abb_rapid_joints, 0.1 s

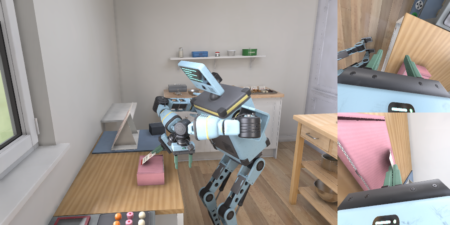R joints 130 2 -110 101 -129 100 35, 554 -16 939, 75 -34 -56, 51 -23 83, 0. L joints 142 48 -110 105 -77 83 -54, 506 250 961, 1 0 -100, 95 -31 1, 60. Torso joints 382. Base. Camera 1082 1252 1567, -43 -86 -27, -89 45 -3
T_ROB_R: MoveAbsJ [129.6,1.7,-110.4,101.1,-129.1,100.4,35.4], vmax, fine, tool0;
T_ROB_R: g_MoveTo 0.2;
T_ROB_L: MoveAbsJ [141.6,47.6,-110.4,104.7,-76.5,83.0,-54.3], vmax, fine, tool0;
T_ROB_L: g_MoveTo 59.9;
Set_torso [382.2];
Set_base [0.0,0.0,0.0];

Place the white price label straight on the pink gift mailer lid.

T_ROB_R: MoveAbsJ [128.0,0.2,-112.0,101.3,-130.8,101.4,37.8], vmax, fine, tool0;
T_ROB_R: g_MoveTo 0.3;
Set_base [0.0,-0.1,0.0];
